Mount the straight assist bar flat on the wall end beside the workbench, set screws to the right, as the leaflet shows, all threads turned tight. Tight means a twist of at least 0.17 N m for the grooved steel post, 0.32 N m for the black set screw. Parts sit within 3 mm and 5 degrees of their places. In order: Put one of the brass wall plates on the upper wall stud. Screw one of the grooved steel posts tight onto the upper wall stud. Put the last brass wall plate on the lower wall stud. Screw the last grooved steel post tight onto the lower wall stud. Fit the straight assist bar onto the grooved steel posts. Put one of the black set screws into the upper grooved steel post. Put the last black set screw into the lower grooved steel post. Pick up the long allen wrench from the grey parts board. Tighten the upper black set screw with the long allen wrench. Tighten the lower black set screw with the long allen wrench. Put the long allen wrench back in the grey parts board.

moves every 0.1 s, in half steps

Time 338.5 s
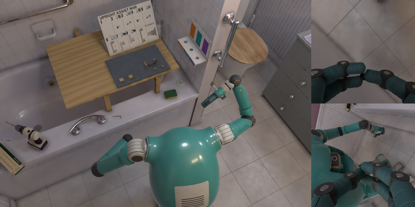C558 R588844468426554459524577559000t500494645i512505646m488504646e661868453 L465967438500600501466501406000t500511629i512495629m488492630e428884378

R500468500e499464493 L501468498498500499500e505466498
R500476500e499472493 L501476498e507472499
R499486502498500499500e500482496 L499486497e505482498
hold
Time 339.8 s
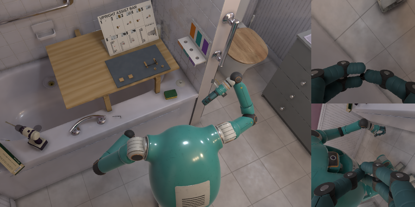C558 R588839468426554459524578558000t500494645i512505646m488504646e661862452 L474956442507600502469504405000t500511629i512495629m488492630e431880379

L551460528504494486500
L550458530504494486500
L550458530504494486500
L550456530505494487500
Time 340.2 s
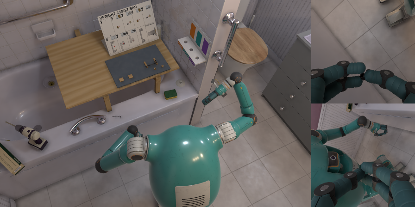C558 R588839468426554459524578558000t500494645i512505646m488504646e661862452 L484948448516599505474509404000t500511629i512495629m488492630e434883383

L547454526505494487500
L547452528505494487500
L544452529505494487500
L543452531507494488500
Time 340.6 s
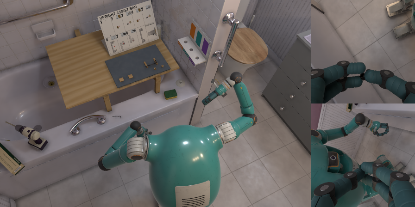C558 R588839468426554459524578558000t500494645i512505646m488504646e661862452 L496937455526596510480516403000t500511629i512495629m488492630e437886388

L541452532507492488500
L538450533510492487500t500498500m500505497
L536450533510494487500
L536448533510494487500
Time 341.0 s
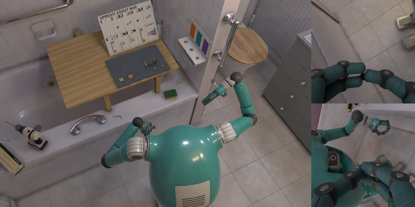C558 R588839468426554459524578558000t500494645i512505646m488504646e661862452 L504926462534592518487524404000t500511629i512495629m488492630e441888393

L535448534512492488500
L533448535512492488500
L530446537512492488500
L528448538512492488500
